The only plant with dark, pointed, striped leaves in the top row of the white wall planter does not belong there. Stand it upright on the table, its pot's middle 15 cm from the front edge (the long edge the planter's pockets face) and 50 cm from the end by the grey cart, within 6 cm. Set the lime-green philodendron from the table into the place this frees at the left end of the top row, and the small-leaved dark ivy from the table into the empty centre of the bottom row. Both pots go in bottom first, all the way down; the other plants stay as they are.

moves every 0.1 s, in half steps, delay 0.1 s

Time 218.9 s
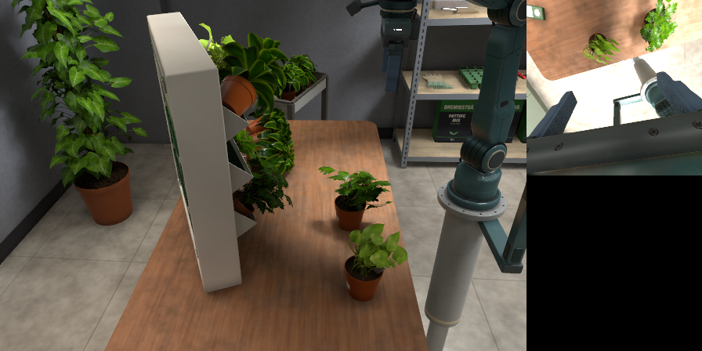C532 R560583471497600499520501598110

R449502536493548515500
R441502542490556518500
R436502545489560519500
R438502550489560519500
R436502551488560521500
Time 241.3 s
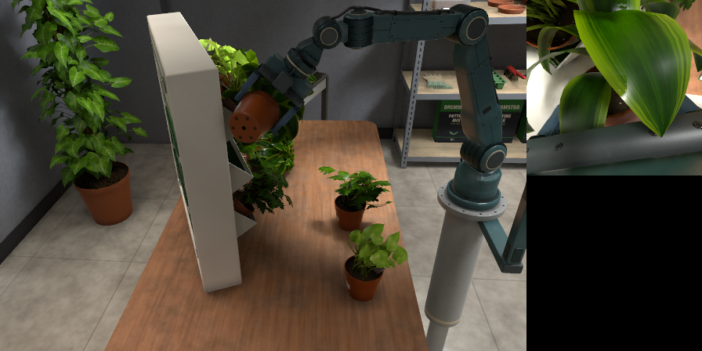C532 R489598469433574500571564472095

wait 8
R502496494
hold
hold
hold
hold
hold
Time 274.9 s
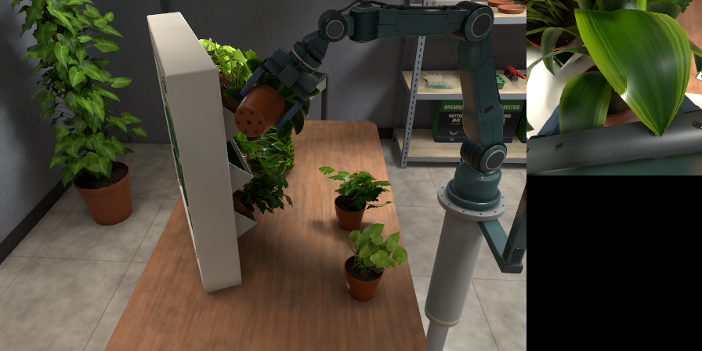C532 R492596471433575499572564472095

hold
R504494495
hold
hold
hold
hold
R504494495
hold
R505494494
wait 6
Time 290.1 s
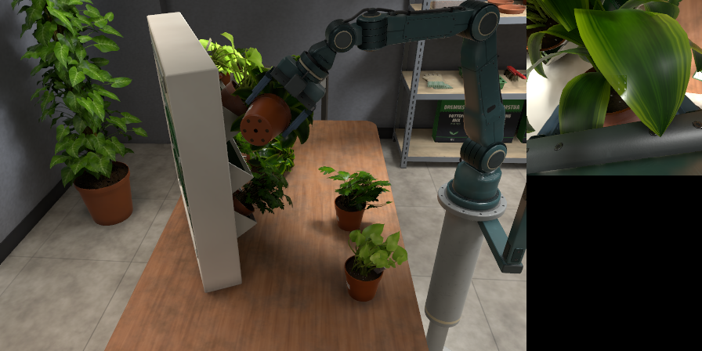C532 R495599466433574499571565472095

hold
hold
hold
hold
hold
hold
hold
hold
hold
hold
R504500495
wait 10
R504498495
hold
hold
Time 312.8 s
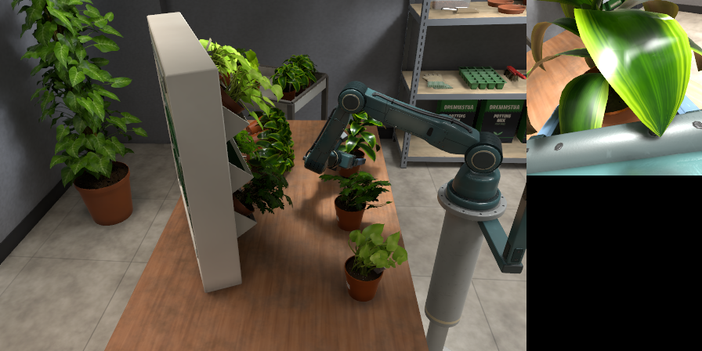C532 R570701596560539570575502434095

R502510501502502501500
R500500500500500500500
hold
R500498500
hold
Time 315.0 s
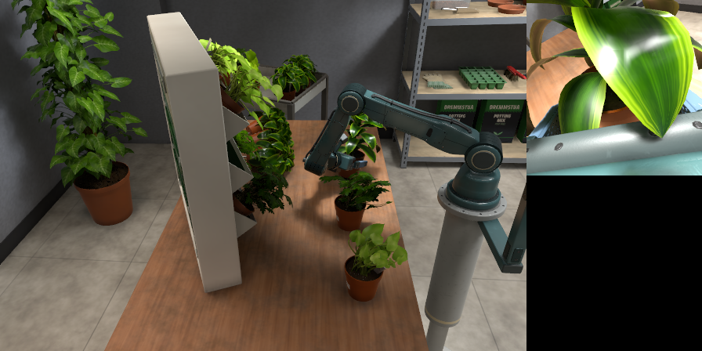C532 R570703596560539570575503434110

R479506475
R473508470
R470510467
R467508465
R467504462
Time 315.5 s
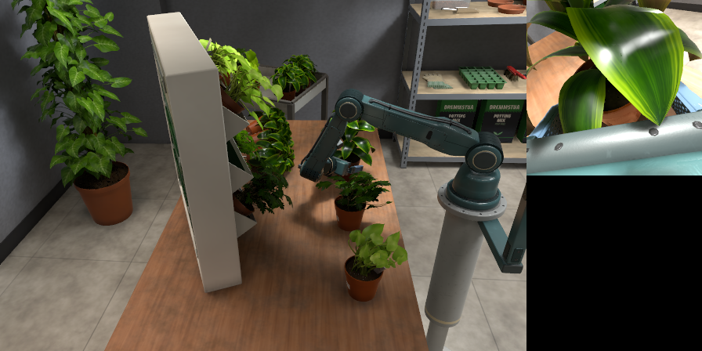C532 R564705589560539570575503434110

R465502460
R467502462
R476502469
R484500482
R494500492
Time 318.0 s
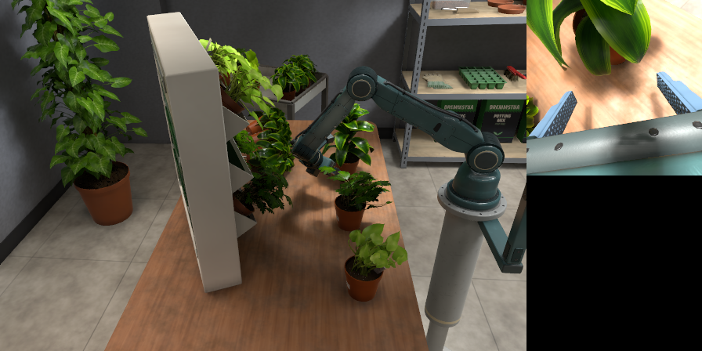C532 R545701571542575551575504434110

R477400475490492528500
R489384483501490524500
R495374488508490522500
R497372485512488520500
R496376473515484520492
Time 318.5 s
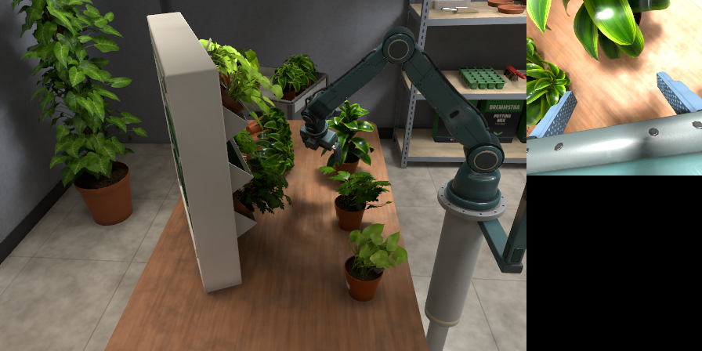C532 R540675565518586548577518439110

R491382458516480518500
R484392445516476518500
R475402427514470517500
R471410413514466517492
R470412402514462517500
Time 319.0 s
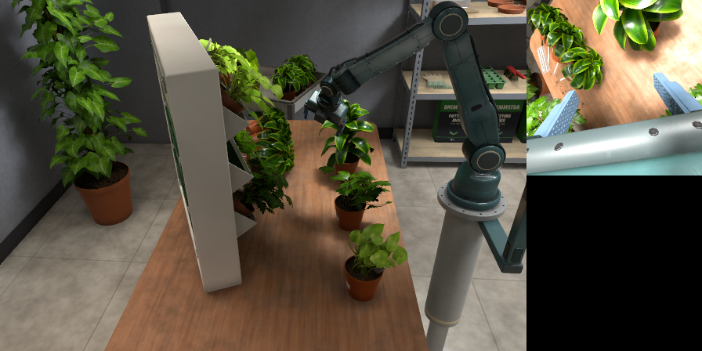C532 R536646553493580560583538458102

R471414400514462517492
R474414397511462517500
R478414395510464519492
R482412394510462522500
R485414393510464522492
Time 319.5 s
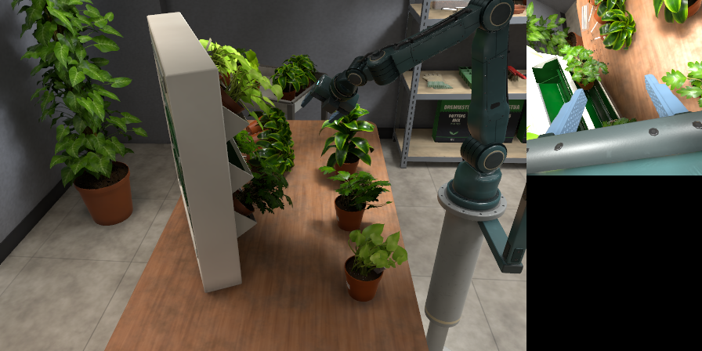C532 R530623527461569561583555492080

R489412394508464522500
R491414393506466524492
R487420403505470522500
R481430414505476519492
R465444429504484514500
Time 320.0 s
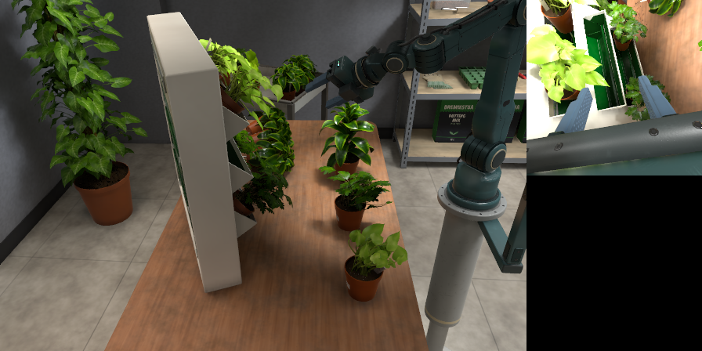C532 R527601500431554549569570520064

R451462443504492511500
R431482463504502508500
R417496478503508505500
R407508487503510505500
R408512491503510505500
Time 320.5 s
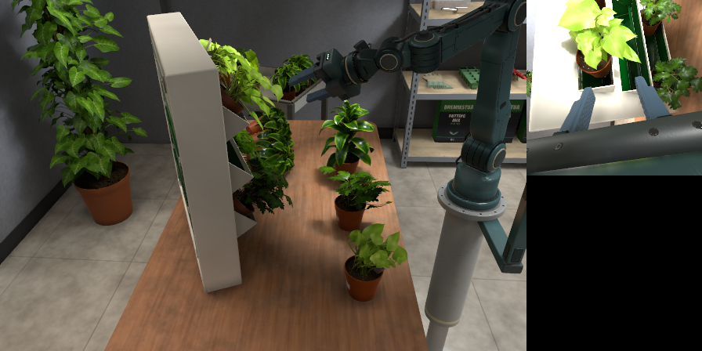C532 R513592487425546547561575526056

R409514494503510505500
R414516496500508506500
R426516498500506506500
R440514500500506506500
R459510499
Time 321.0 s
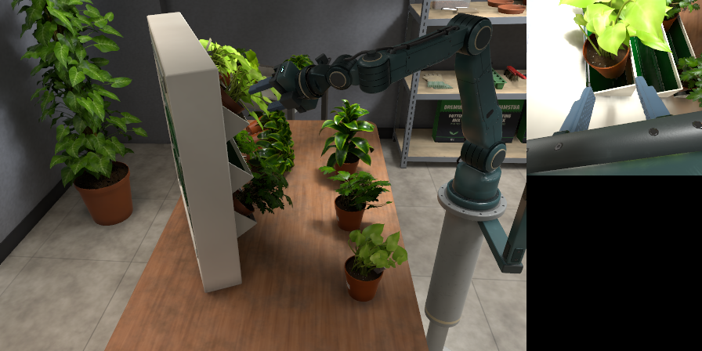C532 R490596485427542554560577522056

R474506499500502503500
R487502500
hold
hold
hold
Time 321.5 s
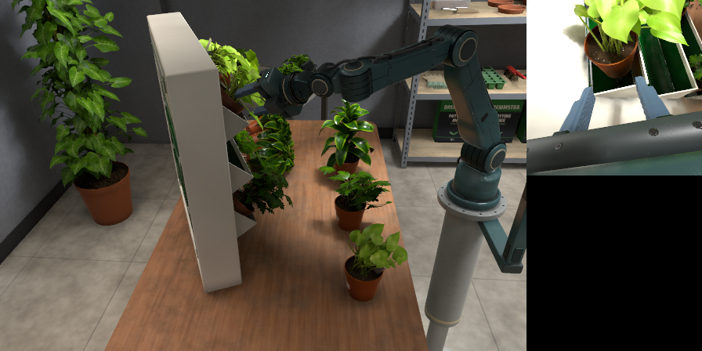C532 R484597486427540556559578521056

R497502503
R495502506
R488506514
R483508520
R480512527
R477512528
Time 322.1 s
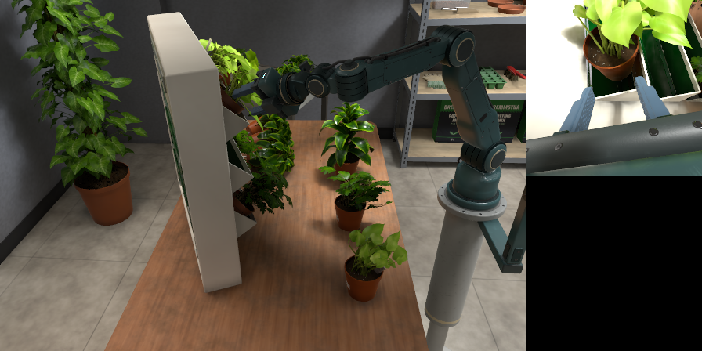C532 R482598488427540556559578521056

R477512530
R478512529
R481510531
R483506530502498501500
R486504532503498500500
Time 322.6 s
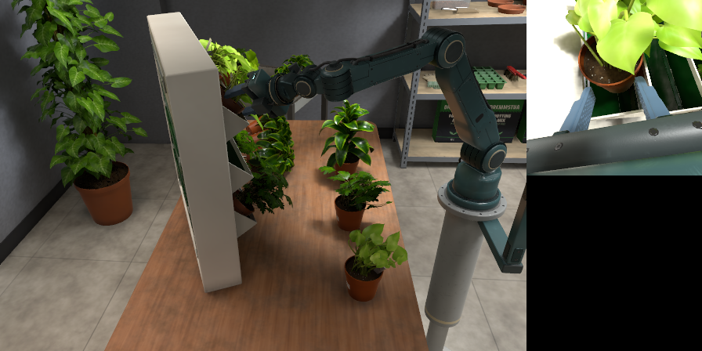C532 R476601495427540555559578521056

R489502532503498500500
R490502534504498501500
R490502534
R490500534502498501500
R491500532502496501500
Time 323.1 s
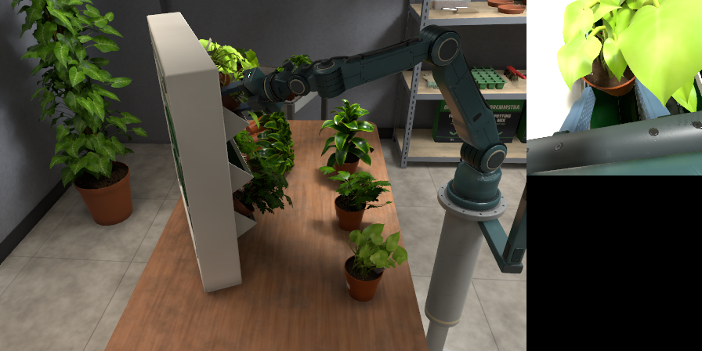C532 R473602505426538555558578524056

R492500535504496501500
R490502534
R489502532503498503500
R489502532503498503500
R489502535504496501500
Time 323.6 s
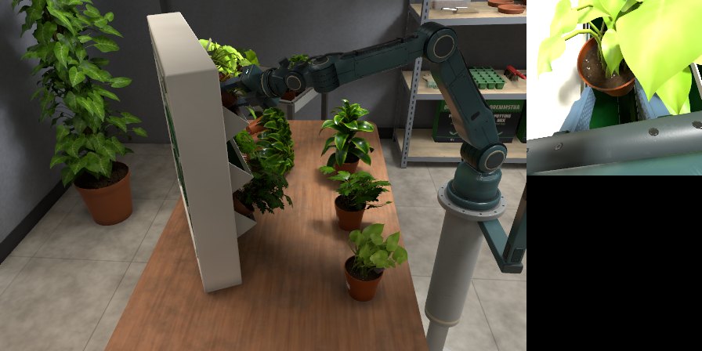C532 R471602512425536555557578527056

R490502534
R490500534502496501500
R490500534503496503500
R489500535
R489502532504498501500
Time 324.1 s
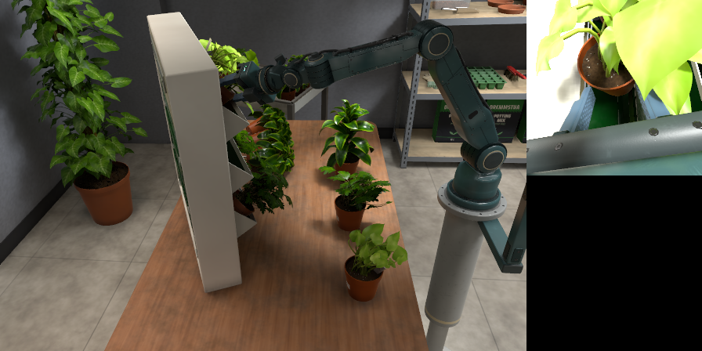C532 R469603521423534553556577531056

R491502532
R493502528502496501500
R493500520502498501500
R495500512502498501500
R498500506
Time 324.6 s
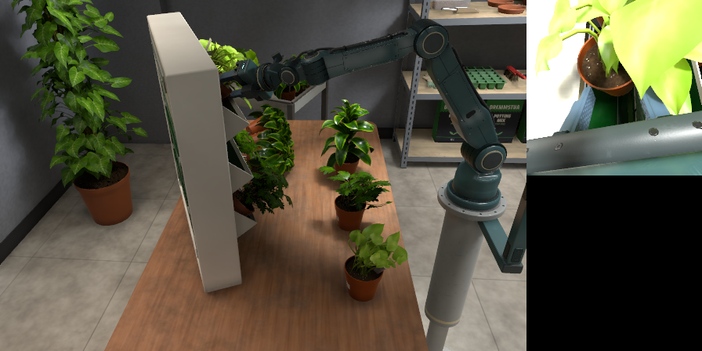C532 R467603528422533553554577533056

hold
hold
hold
R501500496
R503498487
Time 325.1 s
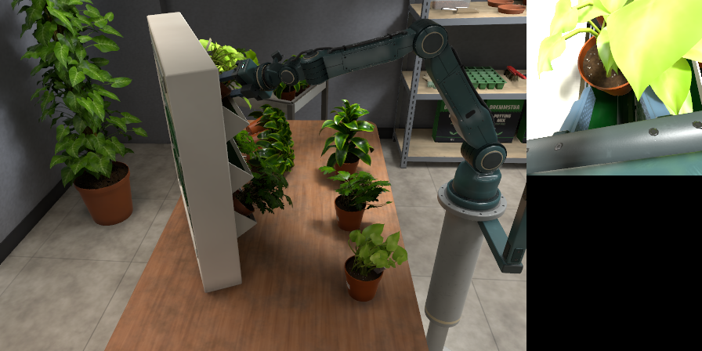C532 R467603529421532553554577534056

R505496475
R510494466
R516492453
R522490443501500498500
R531490438
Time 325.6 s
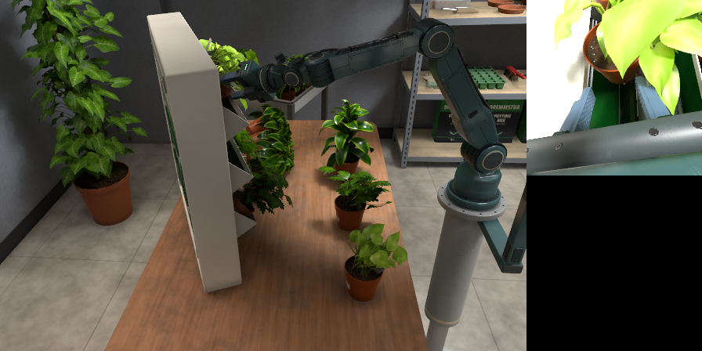C532 R470601519421532553554577534056

R544488438503498497500
R560490441504496495500
R572492445504494493500
R582496452506490490500
R587500461510486485540
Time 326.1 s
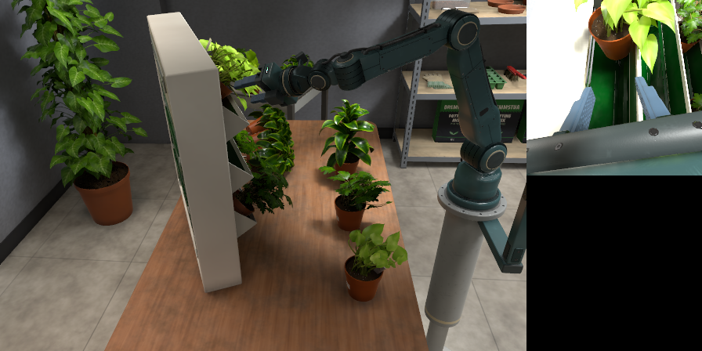C532 R486599504421534550556573539056

R588510472516480477540
R581520484523472470540
R576532493531462460540
R577540499536452454522
R580548501540444452500
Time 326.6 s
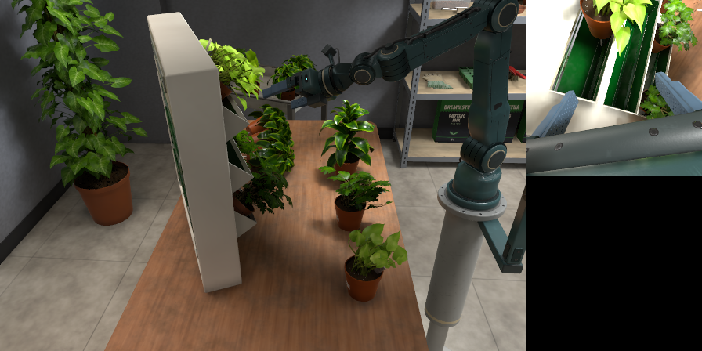C532 R505604500420545539559548565110

R581552500541440454500
R583554497542436457500
R583554494542432459500
R574558486541430464500
R560564478540428465500
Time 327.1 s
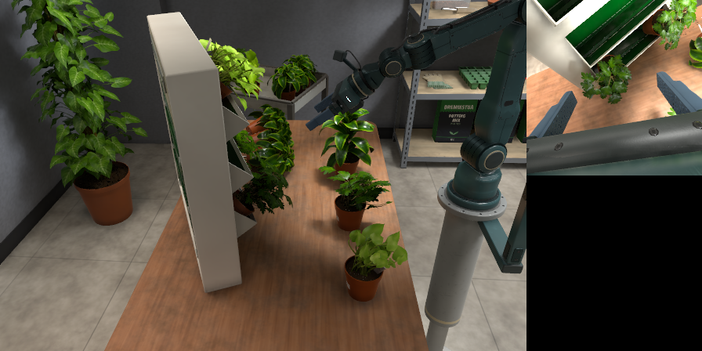C532 R528619499427567513514496599110

R541570469537426466500
R522572464531424466500
R509578458527420468500
R500580456522420471500
R498580456516418474500
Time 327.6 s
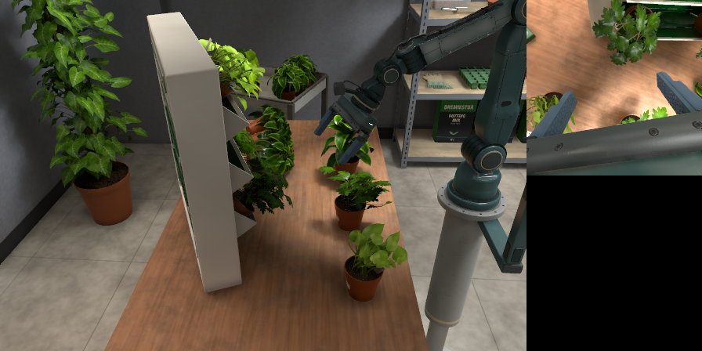C532 R534636490445583492452476584110

R499580457511414478500
R502578460506414484500
R504578461500414487500
R507578464493416489500
R508578465489420491500
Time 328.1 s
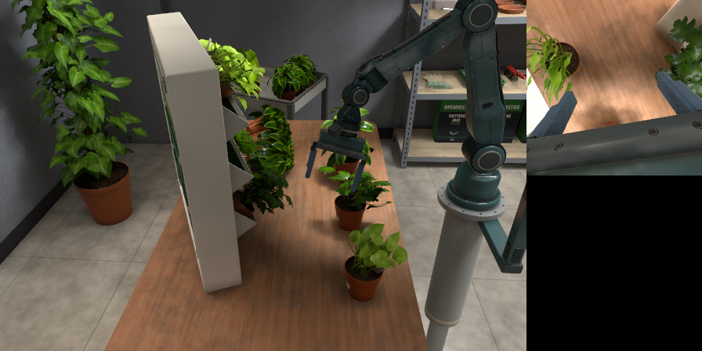C532 R534658479479591464403485519110

R509578471485430493500
R508582475484440492500
R508586481483456489500
R508588484485466487500
R509592486486474486500
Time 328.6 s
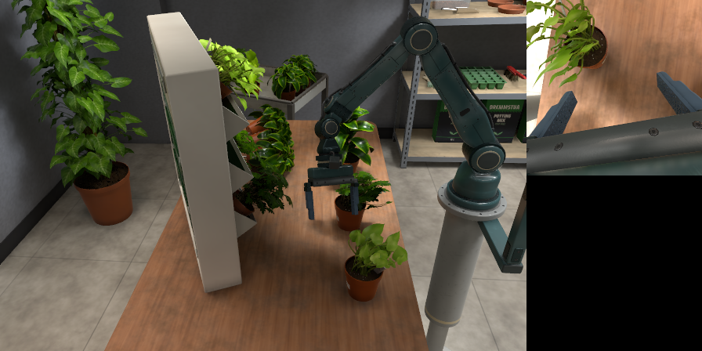C532 R536677473506586449404492475110

R510594488487478484500
R512592489487482487500
R515588489487484487500
R513576490488486490500
R512560492491490492500
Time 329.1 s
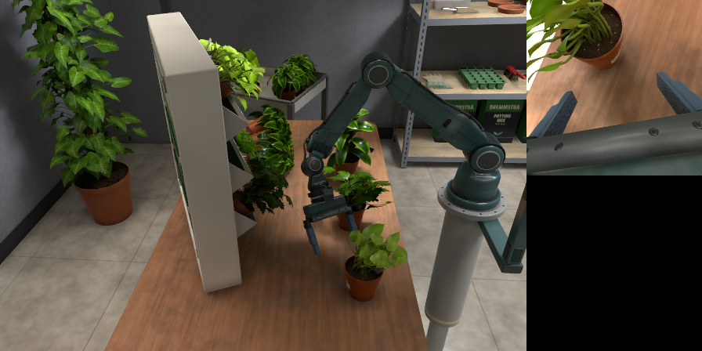C532 R539700470526578443409500458110

R508542496494494495500
R505526497497496497500
R501512498
hold
R500500500500500500500
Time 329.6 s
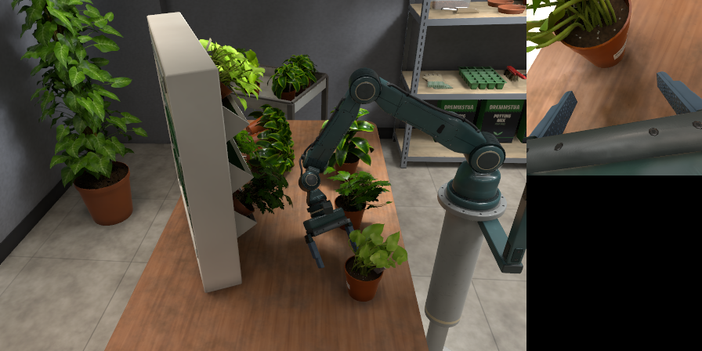C532 R541709469531574441411500453110

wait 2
R505500494
R510500488
R519502474
R525504464
R533504454
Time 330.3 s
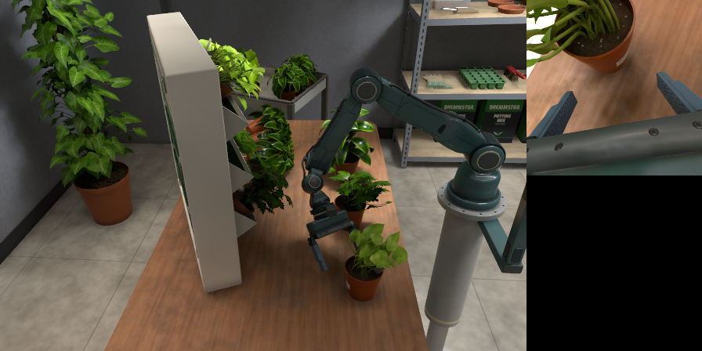C532 R543709465532574441412500453110

R531504453
R530506452
R526506454
R523506460
R520504464500500500492
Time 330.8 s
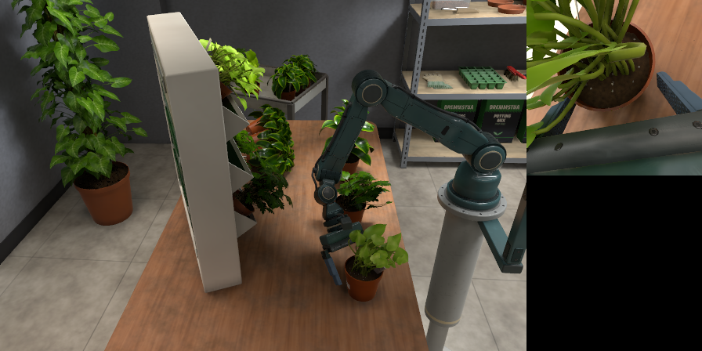C532 R551710453531574441411500453110

R515504473
R508502484
hold
hold
R500500500500500500492
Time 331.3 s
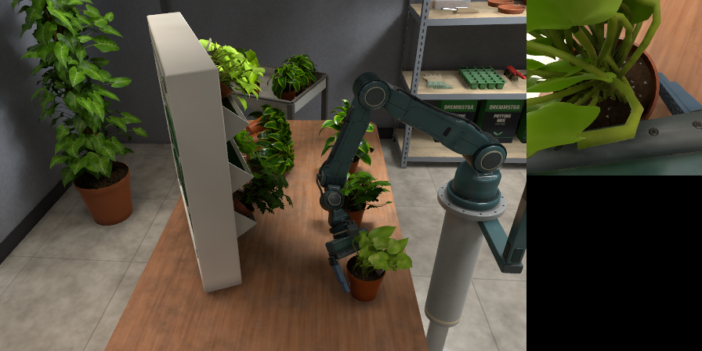C532 R554711449532574441412500453102

hold
R500500500500500500492
hold
R500500500500500500492
hold
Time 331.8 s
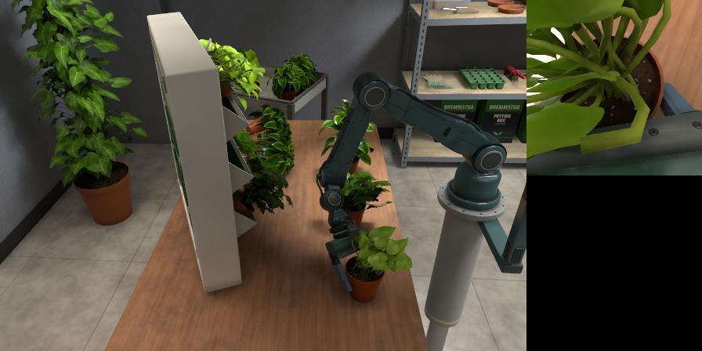C532 R554711449532574441412500453089

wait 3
R500492500
R500482500
R498464499
R497450500
R493430502500502500500
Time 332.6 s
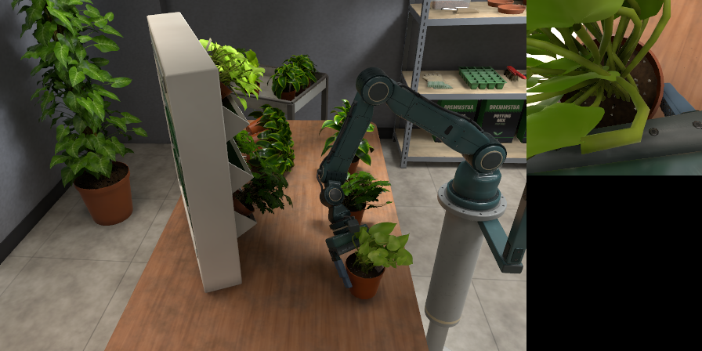C532 R553705449531574441412500453089

R491418505502508501500
R481412507502518504500
R470414514500528506500
R452412523501540508500
R440414531500552513500
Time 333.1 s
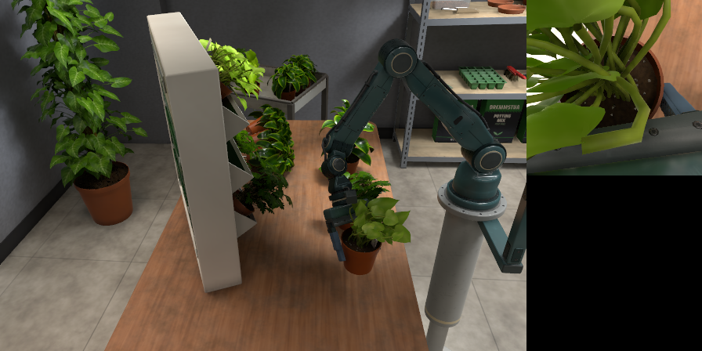C532 R549686451520576438406498467089

R428412539497562513500
R423412548494566516500
R418410554492568516500
R420408558487568518500
R420404561483566517500
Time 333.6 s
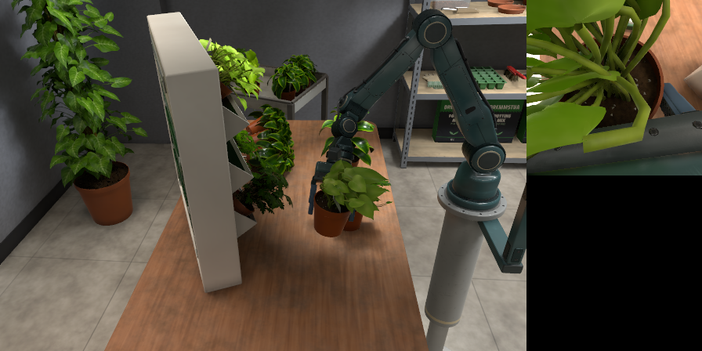C532 R528661464469571437406484529089

R422400565479566519500
R427398569475562521500
R430396574472560521500
R433392577468556523500
R437392578467554524500
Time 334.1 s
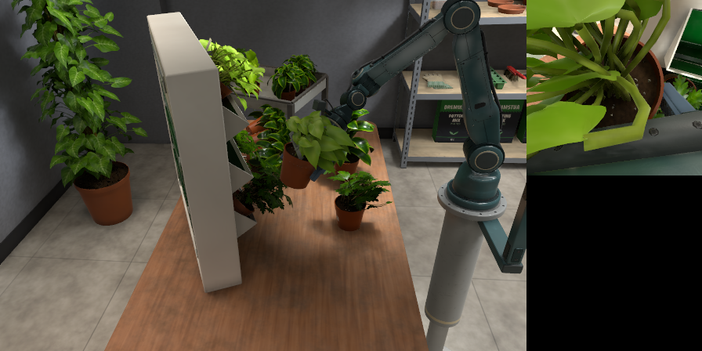C532 R511637480430552451435482574089

R443392580463550526500
R447390578461546528500
R451394577461540528500
R455400566464532527500
R454416555469526524500
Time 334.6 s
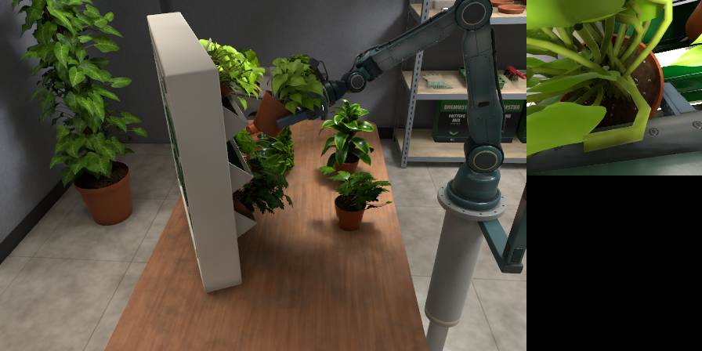C532 R497610500406520472472501596089

R451434537476518519500
R446454515484512513500
R442468501491506508500
R447482489
R456490487
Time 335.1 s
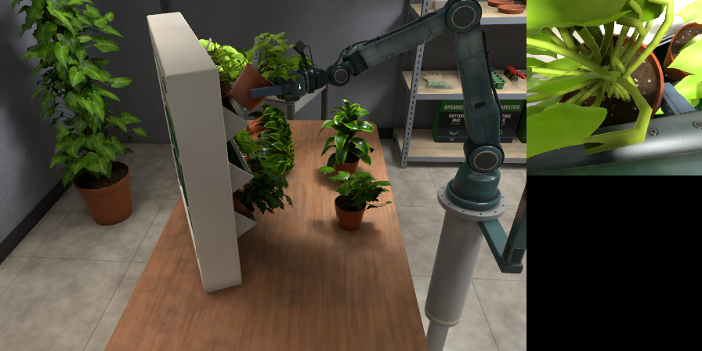C532 R483596506402504482483514598089

R469494487
R482498493
R493498496
hold
hold
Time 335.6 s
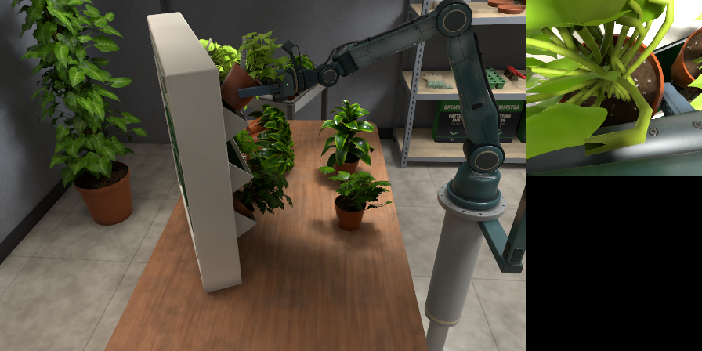C532 R477596504402504482483514598089

hold
R496502499499500504500
R491506498
R487512494498502506500
R482512493498502509500
R478520492498500509500
R475522492
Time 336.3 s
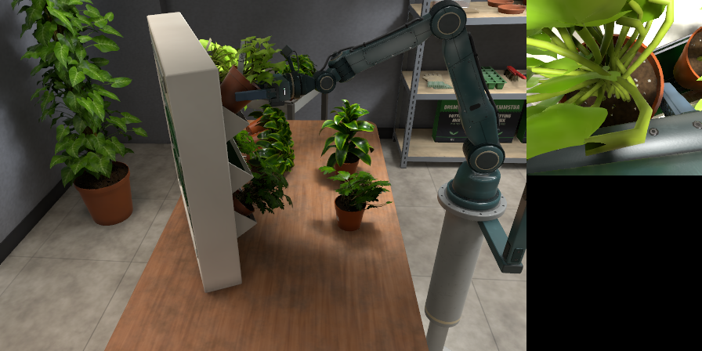C532 R475598503401499483483514598089

R472522490500500503500
R472520490
R474522491
R477518494
R483512496
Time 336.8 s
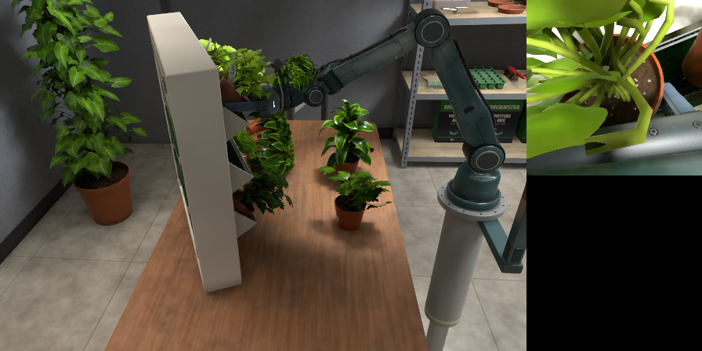C532 R468603500402497483483514598089

R484512497
hold
R488512498
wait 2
R493510502
R497508503
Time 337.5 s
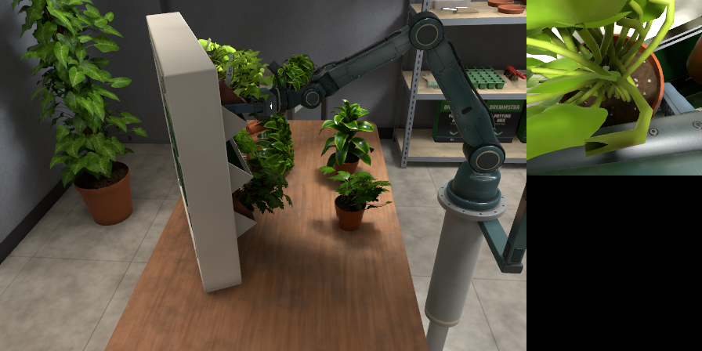C532 R467604500402496480480515597089

R499504507
R501502511
R497504516
R494502513
R491504508
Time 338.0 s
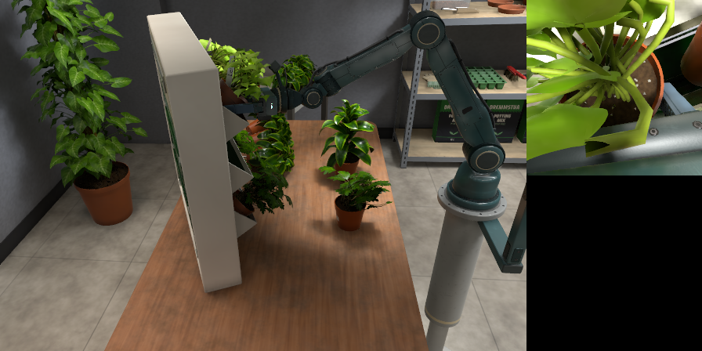C532 R467604502402497483483514598089

R489504501
R490504497
R491504498
hold
hold
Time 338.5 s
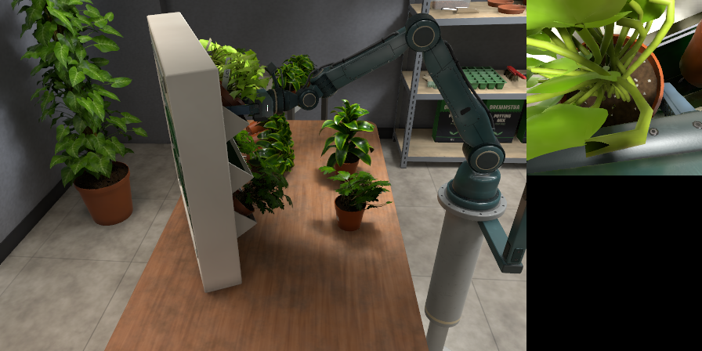C532 R464606502402497483483514598089

hold
R500498500500500500512
hold
hold
hold
hold
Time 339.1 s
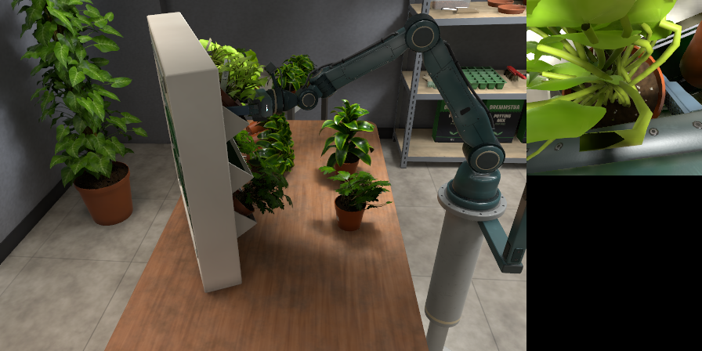C532 R464606502402496483483513598101

hold
R500502500
hold
R504502501
R512500502
R523500504
R535502505
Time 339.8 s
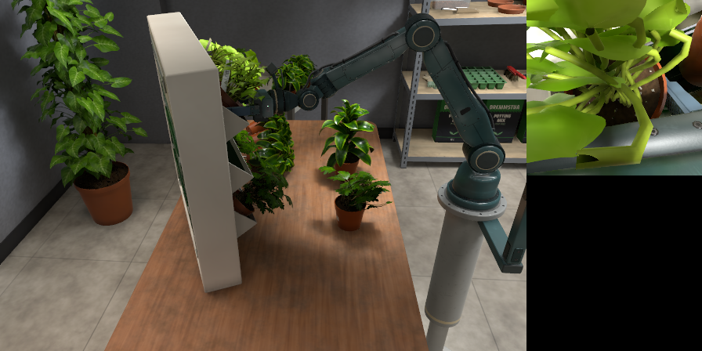C532 R465606502402497483483514598101

R548502509
R555500509
R558502512498500499500
R562504513498502499500
R568506518498504496500
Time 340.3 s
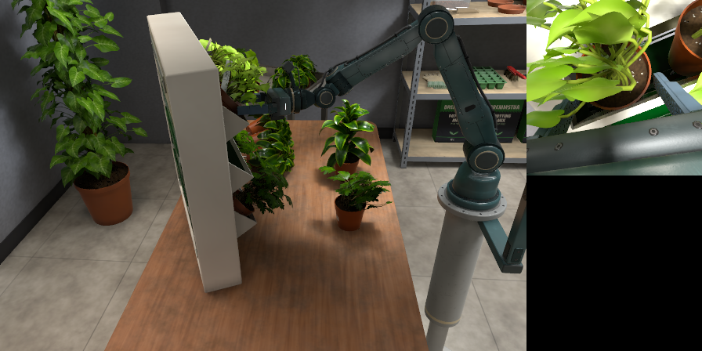C532 R477606505401497483483514598101

R577508523498506493500
R580510526498508493500
R578510526498508493500
R564510520498508493500
R547508513498506496500
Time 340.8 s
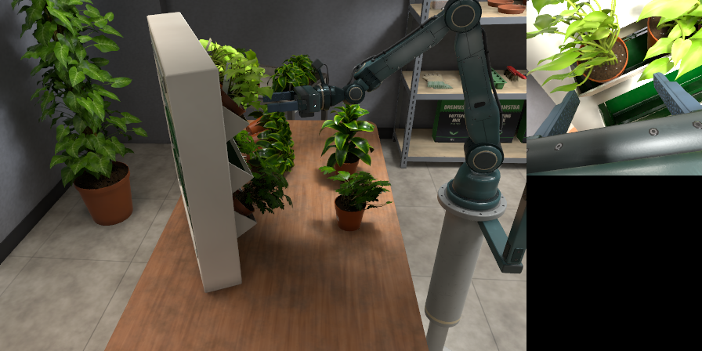C532 R496608510401501489489516598101

R526506509500504497500
hold
R502500501
hold
hold
R498508496497500495500
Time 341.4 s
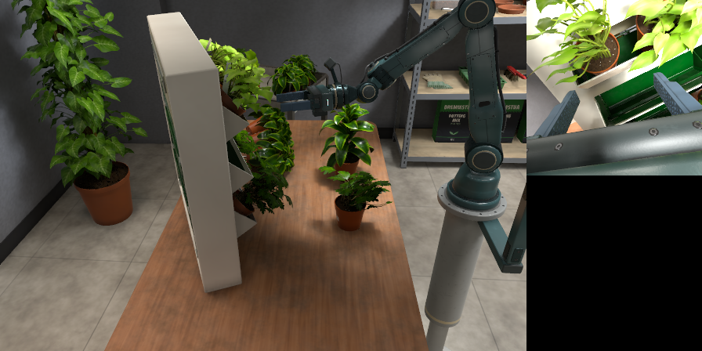C532 R503610512400504492492517598101

R499518492492500488509
R500534484484500476500
R502548478477502465500
R508566478469510453500
R514578480462518445500
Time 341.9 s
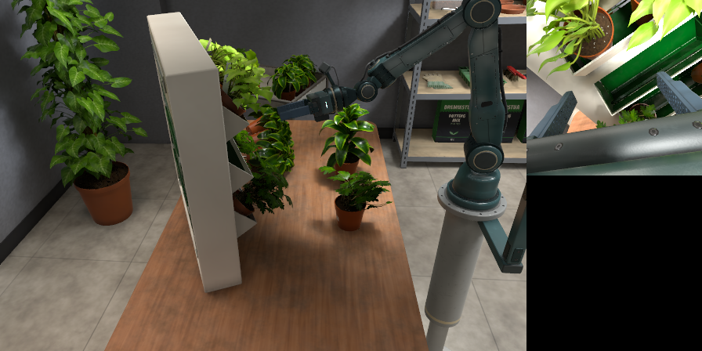C532 R503618509403522491498531595110

R521584484461530441500
R529586488462540439500
R536582491464548444500
R541580495465556445500
R544574495471564450500
